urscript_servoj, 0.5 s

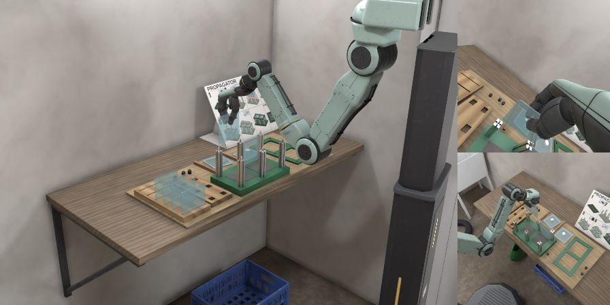R joints 15 22 116 0 -98 0, 645 -127 1125, 5 -1 -100, 97 -25 5, 0, tips 20 47 148, 31 64 150, 8 64 150, -13 52 67. Torso joints 770. Base. Camera -383 1640 1913, 46 -79 -41, -86 -50 0
servoj([0.2539, 0.3803, 2.0235, -0.0017, -1.7083, 0.0025])
rq_move(255)
set_thumb([0.020, 0.047, 0.148])
set_index([0.031, 0.064, 0.150])
set_middle([0.008, 0.064, 0.150])
set_ring([-0.013, 0.052, 0.067])
set_torso([0.770])
set_base([0.000, 0.000, 0.0000])

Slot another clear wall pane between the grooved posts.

servoj([0.2663, 0.3443, 2.0072, 0.0068, -1.6565, -0.0066])
rq_move(254)
set_thumb([0.021, 0.060, 0.144])
set_index([0.029, 0.058, 0.147])
set_middle([0.008, 0.057, 0.146])
set_ring([-0.013, 0.052, 0.068])
